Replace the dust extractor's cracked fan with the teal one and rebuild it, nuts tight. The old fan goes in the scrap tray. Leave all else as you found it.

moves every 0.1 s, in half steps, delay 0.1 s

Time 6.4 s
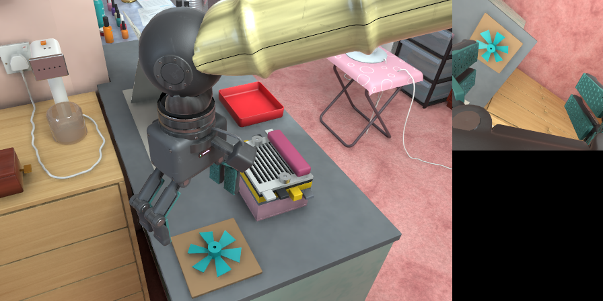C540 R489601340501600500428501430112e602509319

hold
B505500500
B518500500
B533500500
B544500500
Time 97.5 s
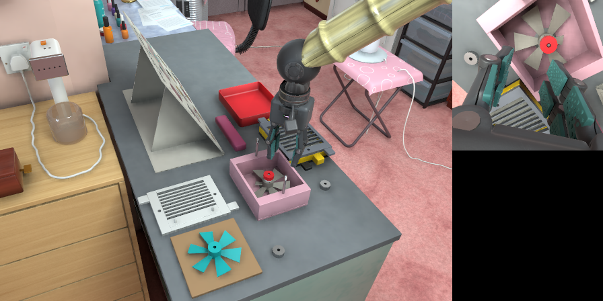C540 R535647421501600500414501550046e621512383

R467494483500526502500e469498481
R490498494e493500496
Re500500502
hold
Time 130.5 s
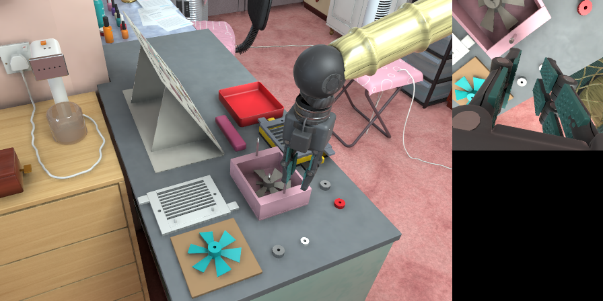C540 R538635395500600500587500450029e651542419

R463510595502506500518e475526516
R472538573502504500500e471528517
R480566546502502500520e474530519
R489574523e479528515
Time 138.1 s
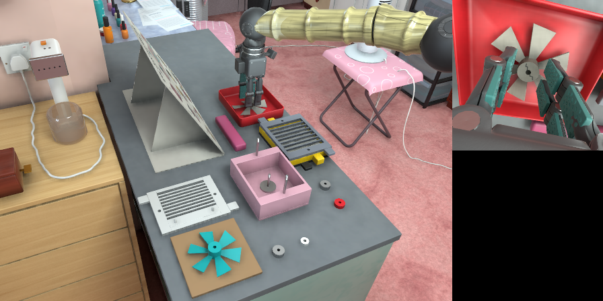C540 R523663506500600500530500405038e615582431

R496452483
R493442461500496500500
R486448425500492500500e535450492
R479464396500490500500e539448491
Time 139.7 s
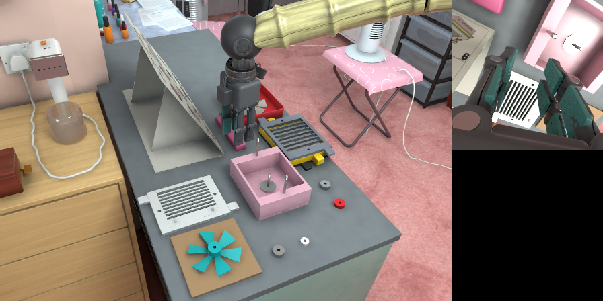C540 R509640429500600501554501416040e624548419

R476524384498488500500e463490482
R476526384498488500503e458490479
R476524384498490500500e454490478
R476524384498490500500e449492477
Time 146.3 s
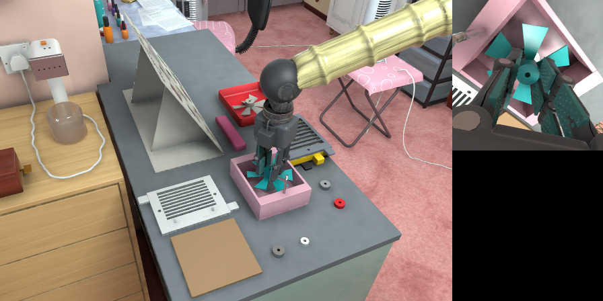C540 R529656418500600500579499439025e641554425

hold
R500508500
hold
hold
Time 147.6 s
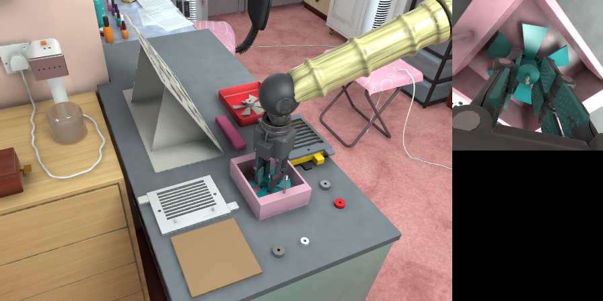C540 R529664418500600500579500439025e638556426

R500502500500500500513
hold
hold
hold
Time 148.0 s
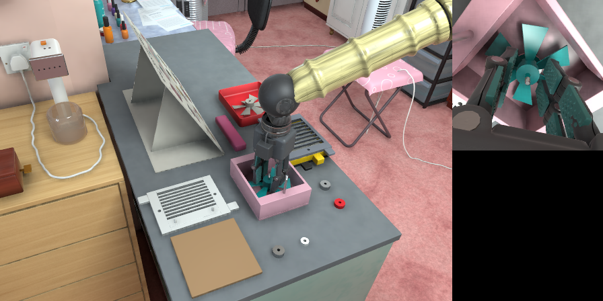C540 R529664418500600500579499439036e638556426

hold
hold
R500476500e510496500
R500456500e516488496
R500446498e517482492
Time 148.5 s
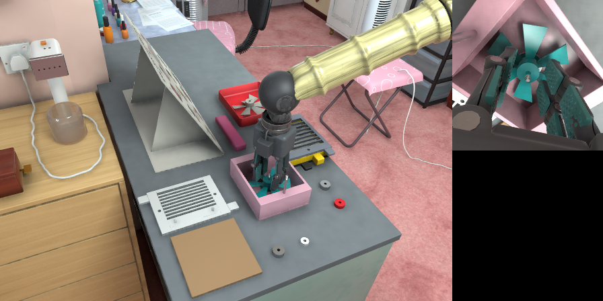C540 R529661418500600500579500439038e639556426

R499444496e514480490
R502430491e520474487
R506418482500498500500e523468484
R516424457500494500500
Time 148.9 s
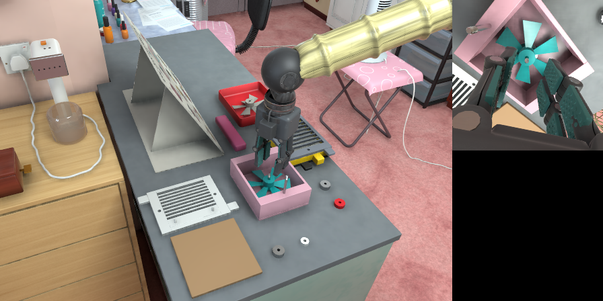C540 R529647417500600500579500439038e643551424

R525442432500492500500
R532470412500490500500
R538494402500488498500e522482489
R536518403500488498500e511492495
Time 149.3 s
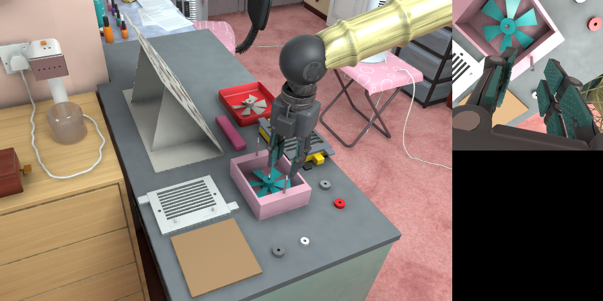C540 R536637402500600500583501444038e649544420

R532538412498488500500e500498498
R527562426498490499500e486506503
R522580439500494498500e473514509
R516578455500496500500
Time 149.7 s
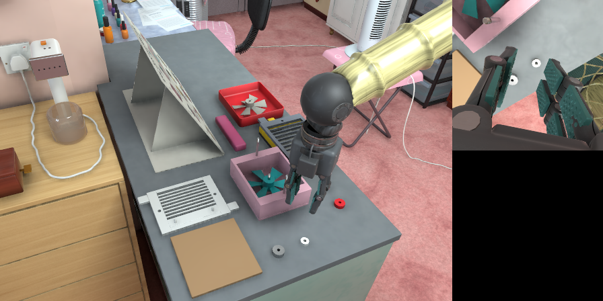C540 R543647384500600501587500451038e649543419

R512560466498496500500
R508532482
R502510493
hold
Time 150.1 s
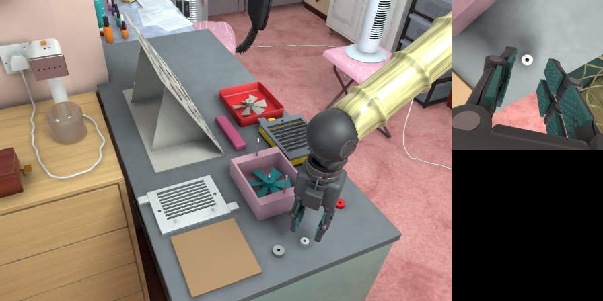C540 R545657378500600500588500453038e644545420

hold
hold
R500520500500500500496
R500542500500500500492
R498548500e480520511
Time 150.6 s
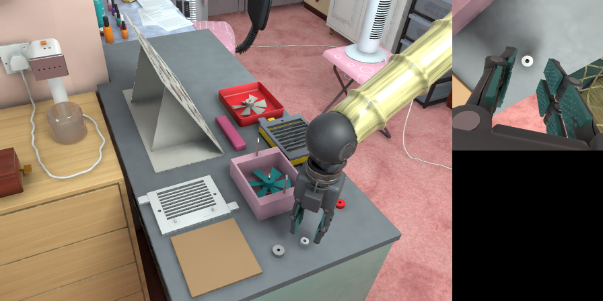C540 R545660378500600500588500453032e643546421

R498540500e484520512
R502532500
R502524500
R500514498
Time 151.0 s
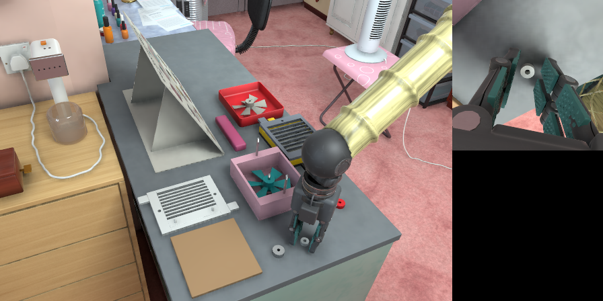C540 R545669378500600500588500453030e639549422

hold
hold
R500500500500500500479
hold
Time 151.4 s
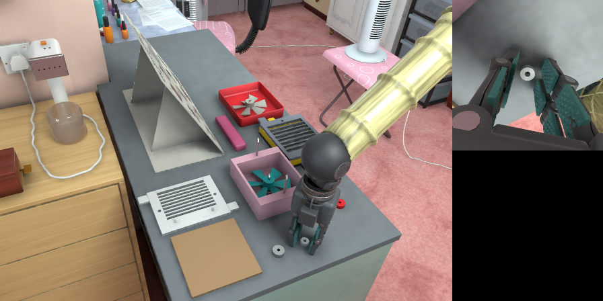C540 R545670378500600500588500453030e638550423

hold
hold
hold
hold
R500486500
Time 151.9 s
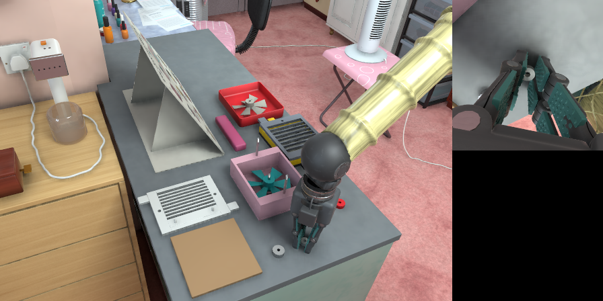C540 R545670378500600500588500453013e638550423

R500468500
R498442507500498500500e529482493
R492420518e537480491
R484408537500496500500e541482490
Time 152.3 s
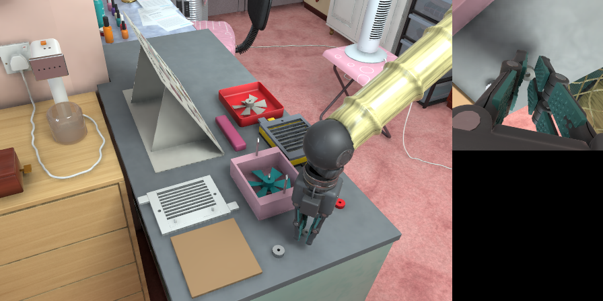C540 R545661380500600500589500454013e642547422

R480408552500492500500e535488492
R474414564500492498500e526494496
R472430573500492500500e515500501
R465460587502488500500e500512508
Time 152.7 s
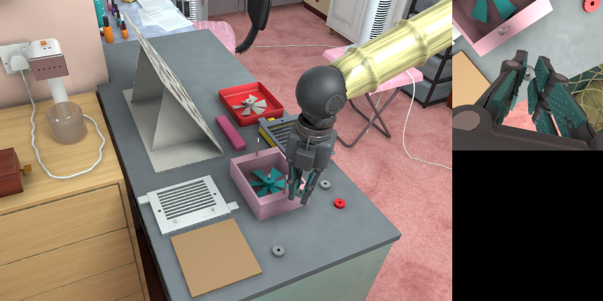C540 R540642391500600499591500458013e650545420

R462488598502488500500e487522513
R462518598502488500500e478530518
R466538588502488500500e472536521
R476550561502492501500
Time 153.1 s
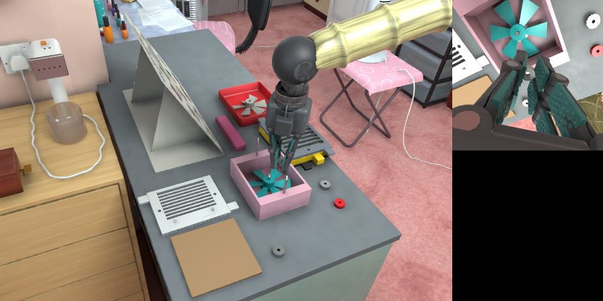C540 R532641411501600499594499467013e648549423

R486556534502496501500
R493554514
R497544503
R500526500
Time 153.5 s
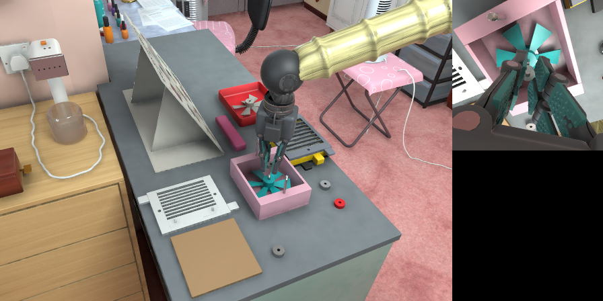C540 R529652418500600500595500469013e643555426

hold
hold
hold
R500510498
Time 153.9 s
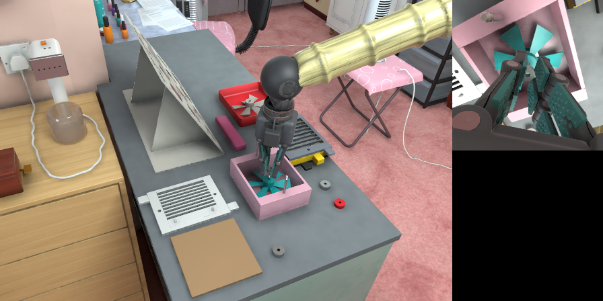C540 R529654418500600500595500469013e642556426

R500518498e498512507
R500518500
R500514500
hold
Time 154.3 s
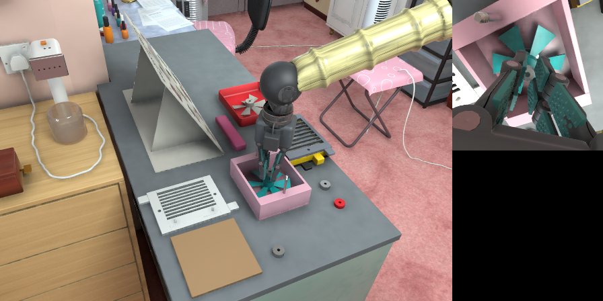C540 R529657418500600500595500469013e642558427

hold
hold
hold
R500506498
R500512498
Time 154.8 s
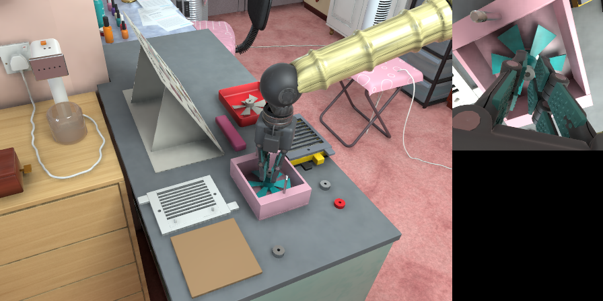C540 R529658418500600500595500469013e642558427

R500516500
R500514500
hold
R500502498
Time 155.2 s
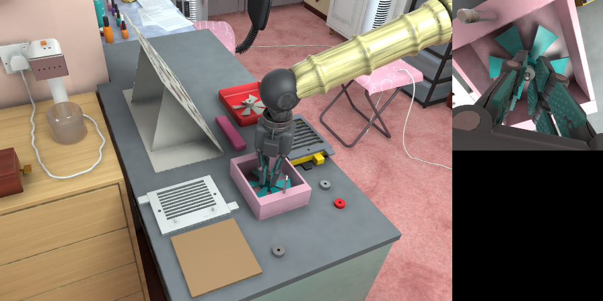C540 R529661418500600500595500469013e641559428

hold
hold
R500500500500500500515
hold
hold
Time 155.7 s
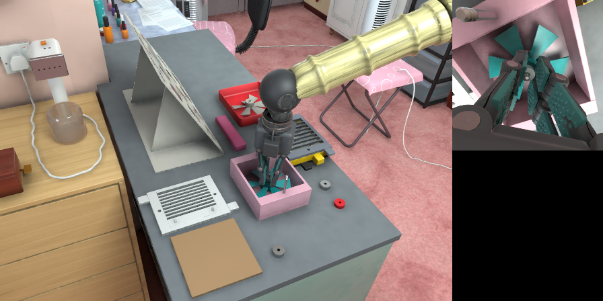C540 R529661418500600500595500469017e641559428

hold
hold
hold
R500484500
R500466500
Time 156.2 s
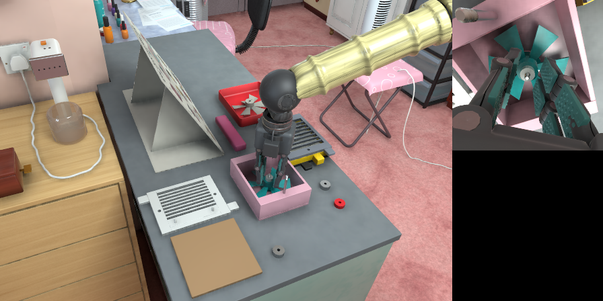C540 R529661418500600500595500469028e641559428

R500458498e511490495
R501458498
R511458495500498500500
R526456490500496500500
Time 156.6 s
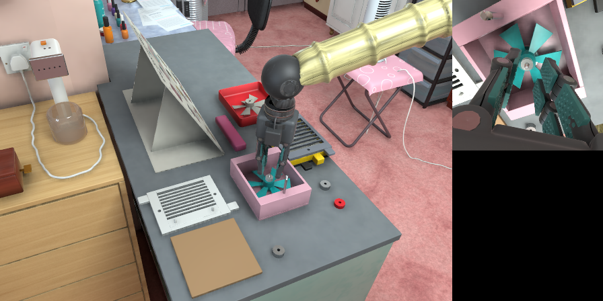C540 R530652418500600500595500469028e643556427

R559476480500490500500
R586504471500486500500e583510505
R599518468500486498500e594520506
R599518468500486498505
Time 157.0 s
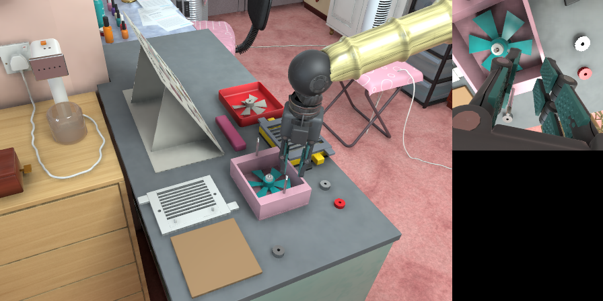C540 R544649413499600501597501477028e656555426

R597520466500484498500
R595522467500484498517
R578528475498488499500e574534501
R557532480498492499500e554534503
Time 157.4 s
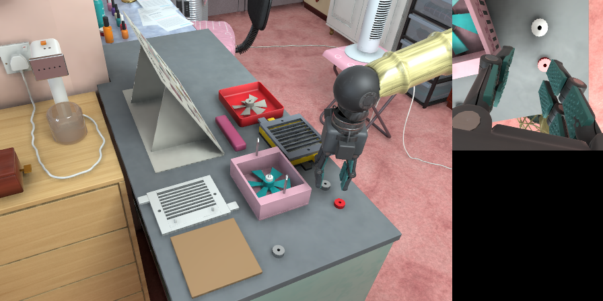C540 R565653407499600501599501488046e676559426

R530522489500496498500
R509506496
hold
hold
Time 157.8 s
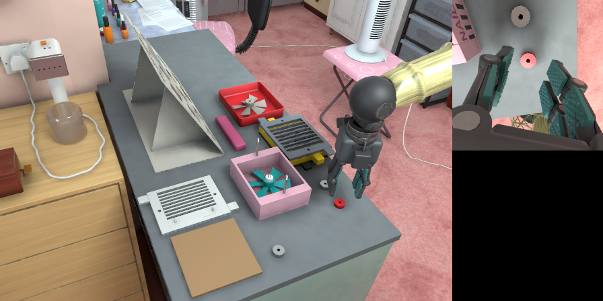C540 R570657405500600500600500491046e684564427

R500522500500500500494
R500542500500500500490
R500546498
R500540498
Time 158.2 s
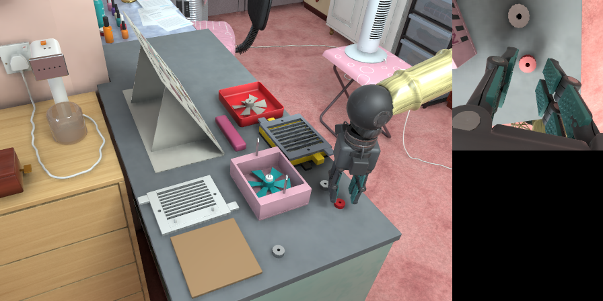C540 R571663405500600500600500491036e682565427

R500532498
R500524500e496514507
R500514500
hold
